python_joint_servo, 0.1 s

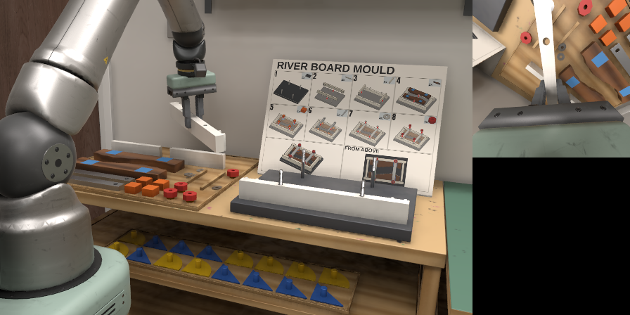R joints 8 34 19 86 -14 56 -31, 633 52 136, 10 0 -99, -72 69 -8, 20. Torso joints 472. Base. Camera -430 -472 375, 90 35 -27, 36 -93 2
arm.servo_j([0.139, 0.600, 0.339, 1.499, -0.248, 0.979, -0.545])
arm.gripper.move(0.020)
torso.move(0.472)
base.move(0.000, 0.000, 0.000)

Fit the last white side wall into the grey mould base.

arm.servo_j([0.196, 0.464, 0.294, 1.685, -0.171, 0.933, -0.394])
arm.gripper.move(0.000)
